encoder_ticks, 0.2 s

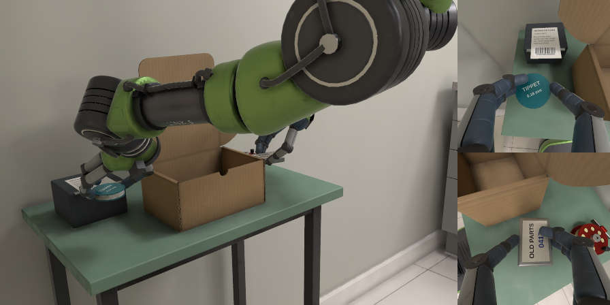R joints 23 6 72 34 -110 -8, 482 -238 77, 39 48 -78, 87 -48 14, 40, tips 0 -31 145, 12 17 144, -12 34 147. L joints 7 -14 96 53 -64 33, 509 175 117, 74 -5 -67, -19 -97 -13, 43, tips 0 34 144, 12 -17 144, -12 -34 147. Torso joints 776. Base. Camera -166 586 387, 66 -70 -28, -74 -67 -4
2311,2117,2870,2436,792,1957,40,0,-31,145,12,17,144,-12,34,147,2132,1885,3136,2653,1324,2425,43,0,34,144,12,-17,144,-12,-34,147,776,0,0,2048

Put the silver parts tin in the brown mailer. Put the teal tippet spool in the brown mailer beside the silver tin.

2275,2024,3084,2507,797,2162,25,0,-19,142,12,16,144,-12,15,143,2132,1885,3136,2654,1324,2425,28,0,21,142,12,-18,144,-12,-15,143,776,0,0,2048
